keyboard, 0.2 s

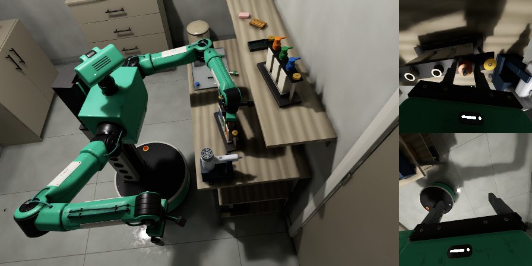R -221 919 234, 0 100 0, -11 0 -99, 110. L 57 1081 785, -1 100 1, -12 1 -99, 43. Base. Camera 1250, -8 82 56, 99 10 0

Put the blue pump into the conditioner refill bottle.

L> r21 s1 k1 q1
